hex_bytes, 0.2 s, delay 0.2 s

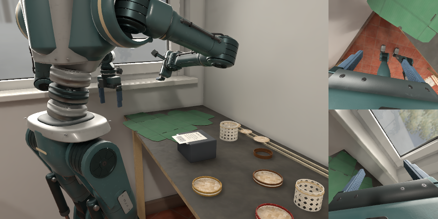R -15 156 1256, -30 23 93, 31 -89 32, 110. L -251 292 1116, 0 100 0, 78 0 -63, 110. Base. Camera 454, -1 29 96, 100 2 0

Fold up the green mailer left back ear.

61777483B84D51BCB0000800800800800800800000800800800
